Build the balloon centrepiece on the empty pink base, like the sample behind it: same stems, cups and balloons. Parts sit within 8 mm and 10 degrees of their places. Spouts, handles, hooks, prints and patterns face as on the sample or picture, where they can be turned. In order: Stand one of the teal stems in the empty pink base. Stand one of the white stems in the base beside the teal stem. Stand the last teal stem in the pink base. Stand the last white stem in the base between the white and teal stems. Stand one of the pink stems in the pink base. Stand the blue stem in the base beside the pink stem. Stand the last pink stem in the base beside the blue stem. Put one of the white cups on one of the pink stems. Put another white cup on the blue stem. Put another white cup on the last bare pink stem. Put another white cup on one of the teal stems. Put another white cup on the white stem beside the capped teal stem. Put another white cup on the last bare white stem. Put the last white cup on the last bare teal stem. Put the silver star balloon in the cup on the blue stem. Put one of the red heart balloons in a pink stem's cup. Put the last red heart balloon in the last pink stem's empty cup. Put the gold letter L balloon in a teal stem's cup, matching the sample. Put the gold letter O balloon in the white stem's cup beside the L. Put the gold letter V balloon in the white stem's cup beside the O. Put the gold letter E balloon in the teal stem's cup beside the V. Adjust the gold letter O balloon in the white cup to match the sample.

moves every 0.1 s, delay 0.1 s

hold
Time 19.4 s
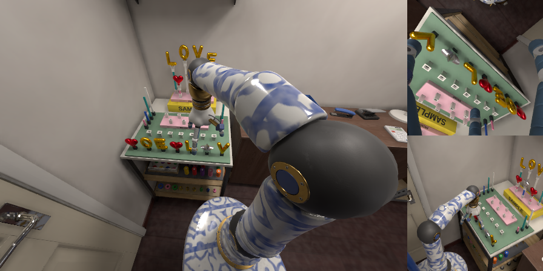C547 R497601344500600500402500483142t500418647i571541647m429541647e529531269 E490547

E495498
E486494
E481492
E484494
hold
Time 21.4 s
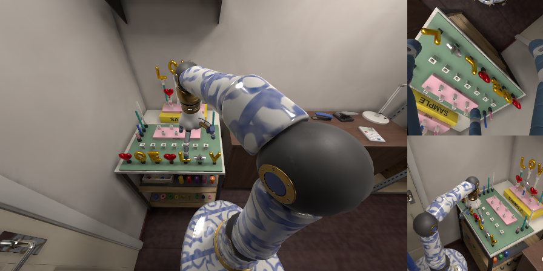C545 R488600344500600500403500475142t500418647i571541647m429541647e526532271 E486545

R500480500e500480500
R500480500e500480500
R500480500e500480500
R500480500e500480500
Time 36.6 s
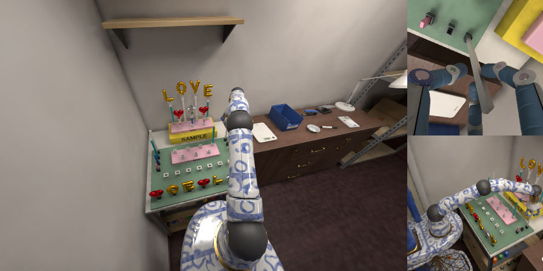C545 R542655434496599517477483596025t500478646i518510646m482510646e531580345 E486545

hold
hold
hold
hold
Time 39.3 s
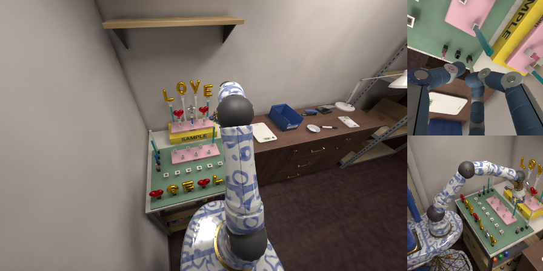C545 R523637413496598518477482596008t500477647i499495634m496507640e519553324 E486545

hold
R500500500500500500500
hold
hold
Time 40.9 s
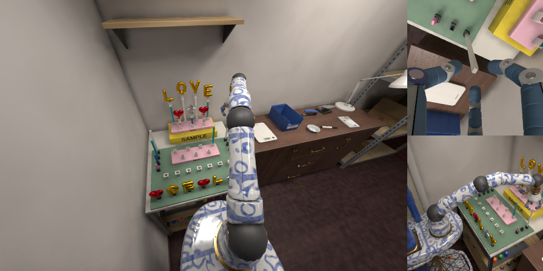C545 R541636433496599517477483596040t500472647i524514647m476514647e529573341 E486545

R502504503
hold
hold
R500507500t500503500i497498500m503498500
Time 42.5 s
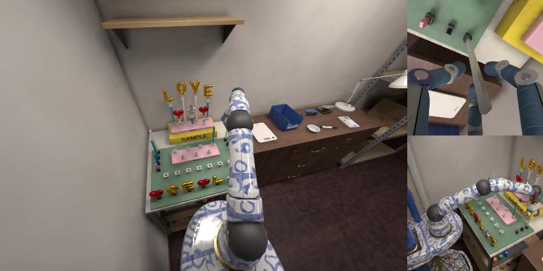C545 R543655434495598517477482596029t500477647i519511647m480511646e531579344 E486545

hold
Ri493496501m507496501
Ri485491492m515492492
Ri485491492m515492492
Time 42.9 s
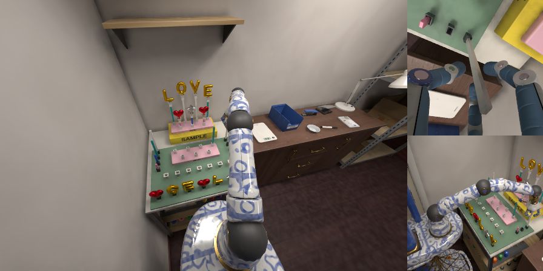C545 R543655434495598517477482596025t500477647i517510648m483510647e531579344 E486545

Ri485492491m514492491
Ri485494491m515494491
Ri484496491m515495491
Rm515496491
Rm515497491
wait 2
R500498500
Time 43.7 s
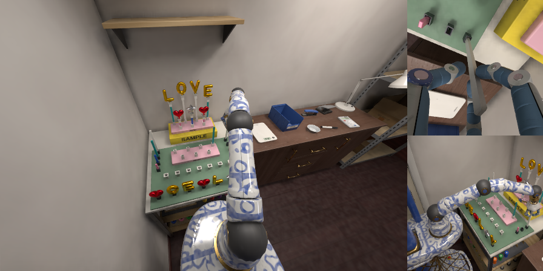C545 R543656434495598517477482596015t500477647i511503643m489504642e531580344 E486545

R500497501
R500490501
R500482500
R500475499
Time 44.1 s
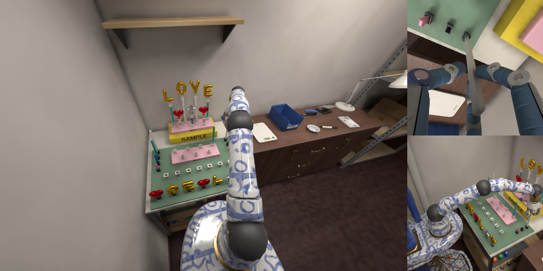C545 R542653435495598517477482596014t500477647i511503643m489503642e531580345 E486545

R499470498
R495464492
R489463483
R480474471
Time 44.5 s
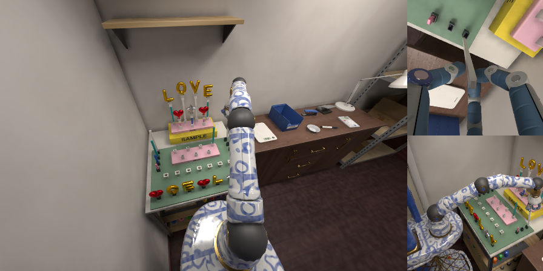C545 R541639432495598517477482596007t500477647i505502640m494502639e530575342 E486545

R473488461
R474496466
R486499483
R497501497
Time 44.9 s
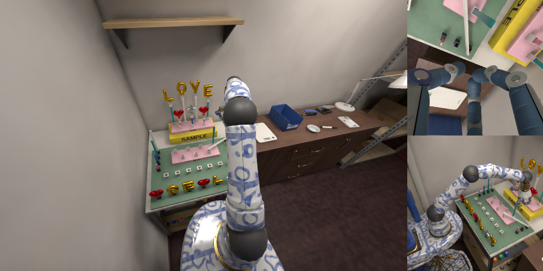C545 R531634419496598518477482595007t500477647i505502640m494502639e524558329 E486545

hold
hold
hold
hold
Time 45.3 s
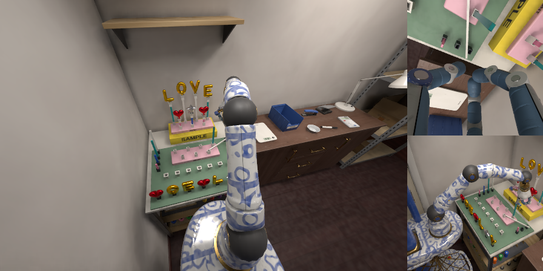C545 R531634419496598517477482596007t500477647i505502640m494502639e523557328 E486545

hold
hold
hold
R500501500501497500500t500499500i514510506m485510508
R500504500501494500500t500497500i518511506m482511508
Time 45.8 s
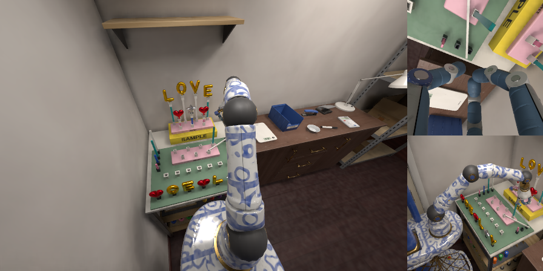C545 R531634419495598517477482596007t500477647i505502640m494502639e523557329 E486545

R501506501501490500500m484510506
R502508502501486499500i508505502
R501510502502484499500i503502501
R500511501502483500500
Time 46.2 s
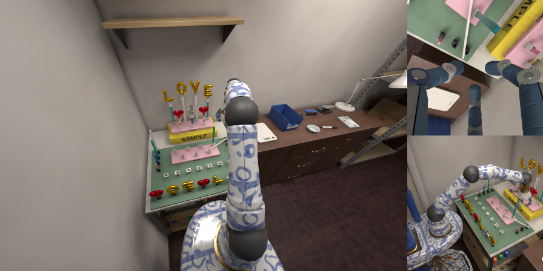C545 R531637419494598518463481591035t500474647i522512646m478513646e525558329 E486545

R501511501502482500500
R502512502502481500500
R501512502502481500500
R501511502502482500500
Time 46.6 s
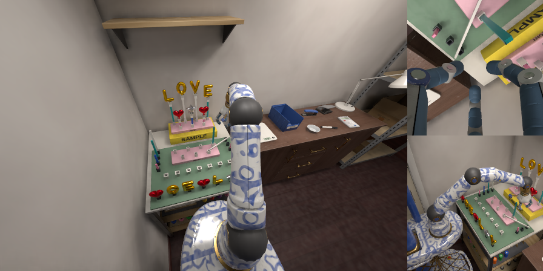C545 R531642420489598518440479577036t500474647i522513647m477513646e528559330 E486545

R501511501502482500500
R501511501502482499500
R501512502502482499500
R501511502502482500500
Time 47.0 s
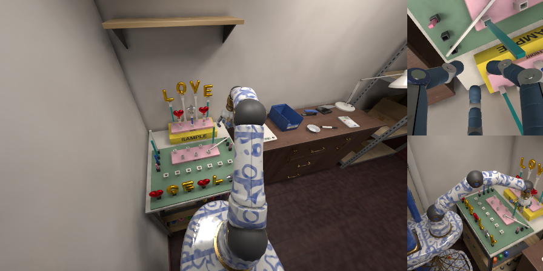C545 R531647421485597517421478557036t500474647i522513647m477513646e532561332 E486545

R501511502502482500500
R501511502502482500500
R500511502502482500500
R501512502502482500500
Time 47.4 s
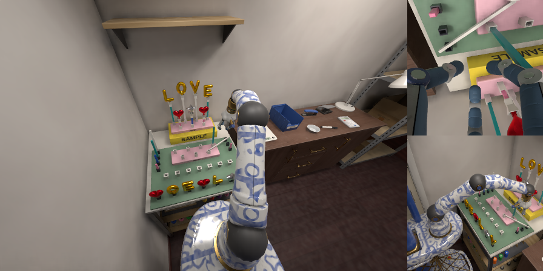C545 R532652422481597515408477532036t500474647i522513647m477513646e536565335 E486545

R501511502502482499500
R501512502502482499500
R501511502502482500500
R501512502502482500500
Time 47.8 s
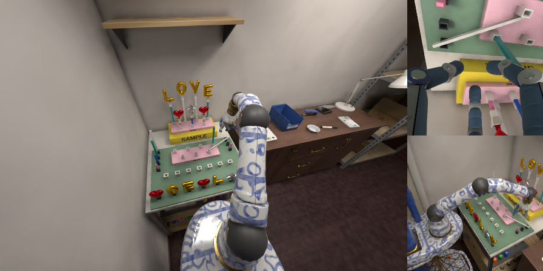C545 R532657422478597512403477505036t500474647i522513647m477513646e539570338 E486545

R501511502502482499500
R500511502502481500500
R501512502502482500500
R502512502502482500500
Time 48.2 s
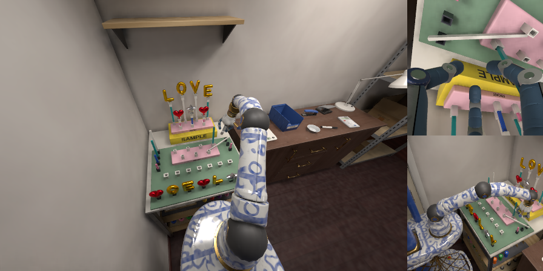C545 R532662423475597508405478477036t500474647i522513647m477513646e542575341 E486545

R501512502502482499500
R500513502502482499500
R500514502502482500500
R501515503502482500500
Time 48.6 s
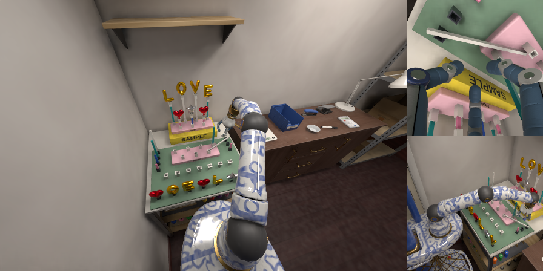C545 R532668424475597504415479452036t500474647i522513647m477513646e544582344 E486545

R501515503502482499500
R501514502502482499500
R500512501502482500500
R500511501502482500500
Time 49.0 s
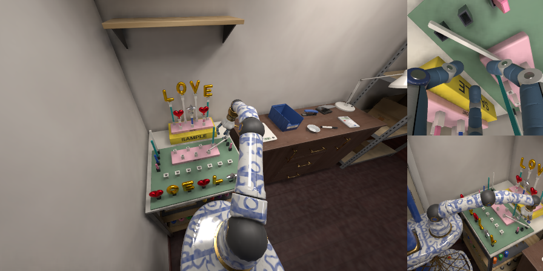C545 R533674425475597499432482430036t500474647i522513647m477513646e544590347 E486545

R501510502502482499500
R500509501502483499500
R500507501501485500500
R500504501501487500500
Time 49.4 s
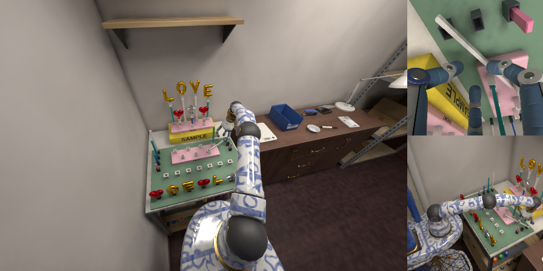C545 R533679425476597495453484413036t500474647i522513647m477513646e543597349 E486545

R500503501501490500500
R500502500501494500500
hold
hold
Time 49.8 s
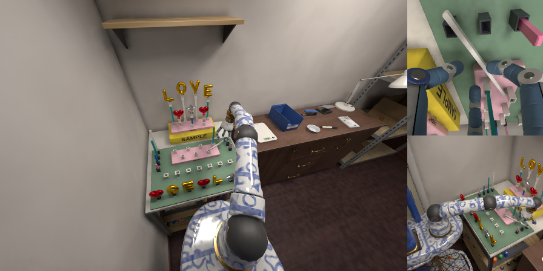C545 R533680425477597493467485407036t500474647i522513647m477513646e542602350 E486545

hold
R499505499t500501500i499500500
R498512499500500499500t500506498i493496497m507496498
R498517499t500502500i498499500m501499500
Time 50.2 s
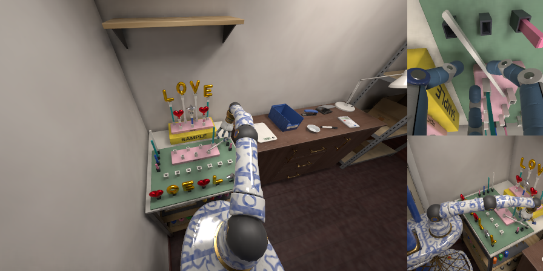C545 R533681425477597493467485407036t500474647i522513647m477513646e542602350 E486545

R499517499t500503499i496497499m504498499
R500514500t500509497i489494495m511494495
R500511500t500501500i499499500m501500500
R500509500t500497502i504503502m497502502
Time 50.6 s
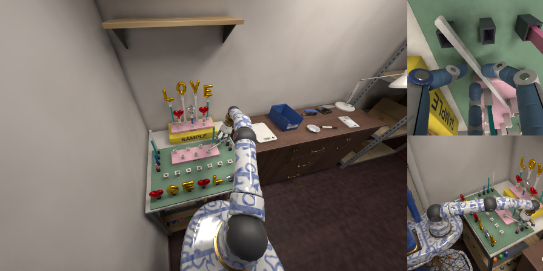C545 R532689425478597493467485407017t500482644i513508643m485509643e542605351 E486545

R500506500
R500503500t500497501
R500501500
hold
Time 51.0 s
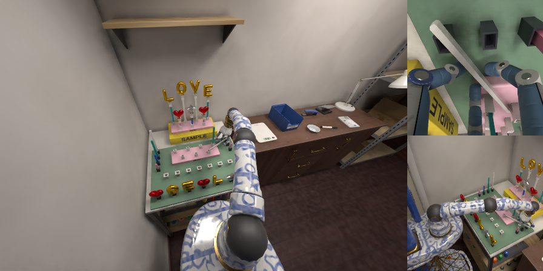C545 R532691425478597493467486407030t500477647i519512646m480512646e542607351 E486545

Ri501500500
Rt500503500i498498500m502499500
Rt500505500i496497500m504498500
Rt500505500
Rt500505500i496498500m504498500
Rt500505500i496498500m504497500
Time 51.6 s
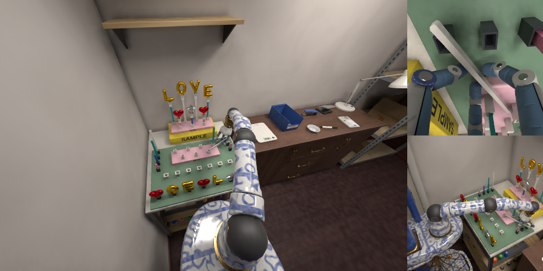C545 R532691425478597493467486407022t500482647i516509646m483510646e542607351 E486545

Rt500505500i496498500m504497500
Rt500505500i496498500m504497500
Rt500505500i496497500m504498500
Rt500501500i500499500m504498500
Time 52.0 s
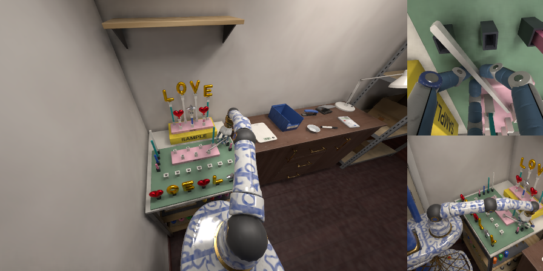C545 R532691425478597493467486407012t500487647i513508647m488507647e542607351 E486545

Rm505498500
Rt500499499i500500499m505497499
Rt500505498i494496497m505497497
Rt500514494i482490490m515492490
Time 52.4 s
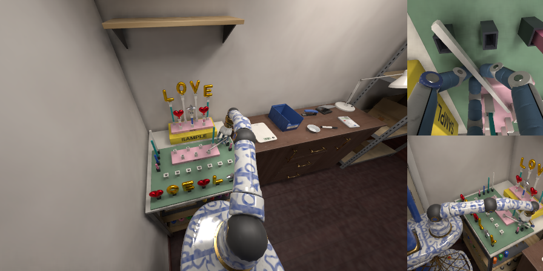C545 R532691425478597493467486407009t500488647i514508647m491504647e542607351 E486545

Rt500521488i473485481m523487481
Rm523488482
Rt500513492i479487486m517492488
hold
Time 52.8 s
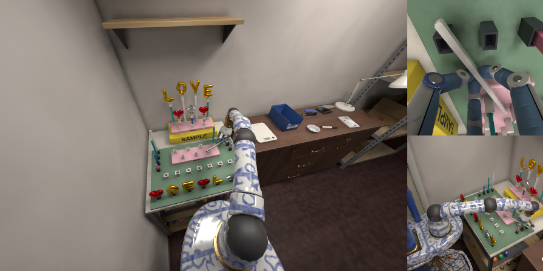C545 R532691425478597493467486407002t500493645i511507646m494502644e542607351 E486545

hold
R500492499
R501484499
R501480498
R502479497
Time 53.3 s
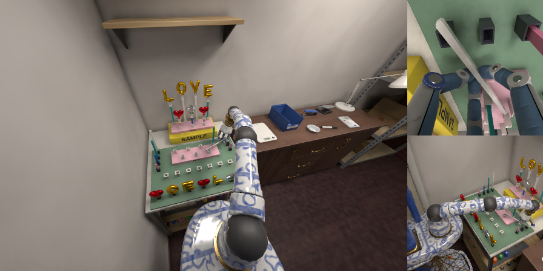C545 R532688425478597493467486407002t500493645i511507646m494502644e542604351 E486545

R503478494
R505478490
R506477485501501498500
R506475481502502495500
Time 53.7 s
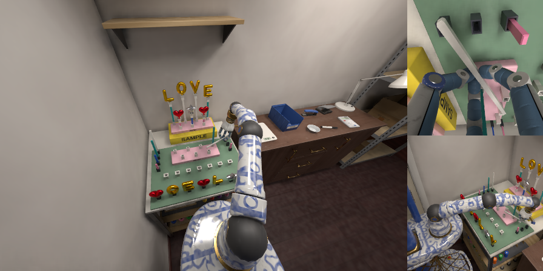C545 R534678421478597493467486407002t500492645i511507646m494502644e544595348 E486545

R502474478504503490500i478486485m519492487
R498475477505504485500t500516490i476484482m521490484e478446476
R496475477506504483500t500518489i473483479m523489482e471451474
R496476478506504483500t500518488i472482478m524489480e470458474
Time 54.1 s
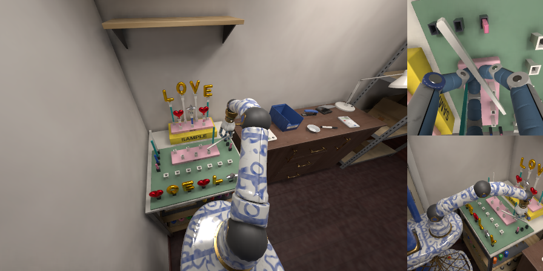C545 R535667412495600501461499408002t500493645i511507646m494502644e541572339 E486545

R495478479506504483500e468467476
R494479482506504483500e467474477
R490481485506505483500
R487482488506505483500t500519487i473482478m523488481
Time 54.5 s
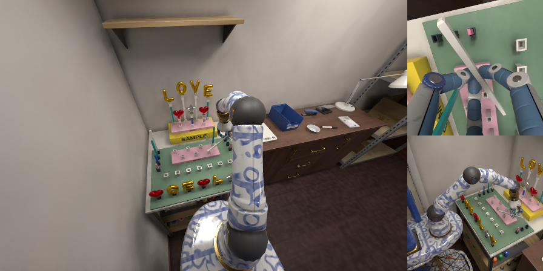C545 R534657404520597511457519412001t500493645i511507646m494502644e528556328 E486545

R483483490506504483500
R479483492506504483500
R475483495506505483500t500519488
R472485497506505483500
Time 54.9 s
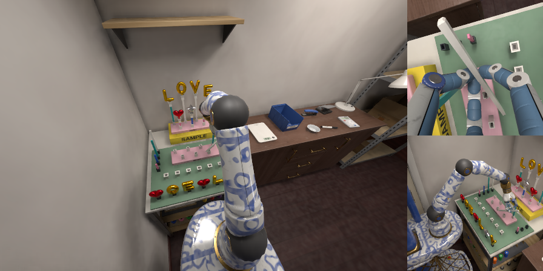C545 R526649400544588518458537417001t500493645i511507646m494502644e514551321 E486545

R470486499506505482500
R468487500507505483500
R467488501507504483500
R469489502506504483500
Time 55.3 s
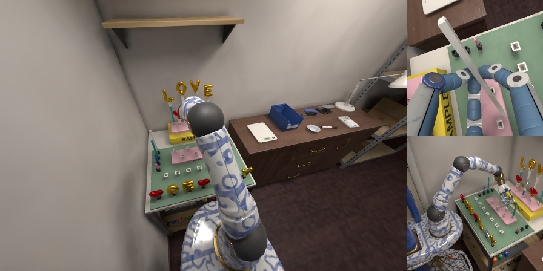C545 R515643400563575522463553424001t500493645i511507646m494502644e499555319 E486545

R471492504506505483500
R472495507506505483500
R474498510506504483500
R477501514506504484500
